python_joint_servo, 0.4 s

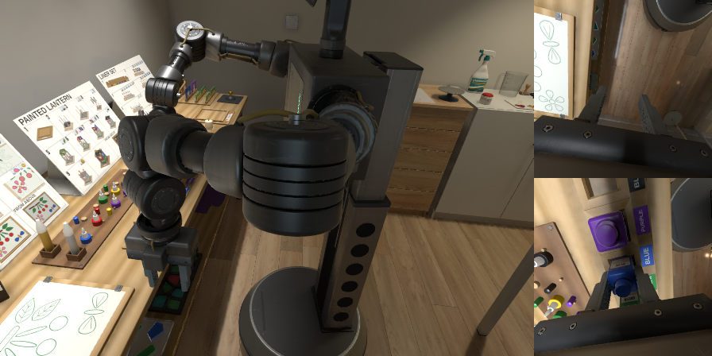R joints 101 11 -121 95 -60 8 -86, 522 -110 64, 0 0 -100, -98 18 0, 35. L joints 127 64 -130 121 -77 10 42, 414 443 174, 0 0 -100, -98 18 0, 50. Torso joints 729. Base. Camera 287 856 668, -9 -84 -54, -100 7 5
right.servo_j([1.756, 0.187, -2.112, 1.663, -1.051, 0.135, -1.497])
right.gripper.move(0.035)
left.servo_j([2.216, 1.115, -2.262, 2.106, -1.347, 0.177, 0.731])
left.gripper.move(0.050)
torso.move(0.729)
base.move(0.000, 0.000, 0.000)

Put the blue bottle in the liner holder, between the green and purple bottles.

right.servo_j([1.754, 0.188, -2.115, 1.665, -1.048, 0.132, -1.505])
right.gripper.move(0.050)
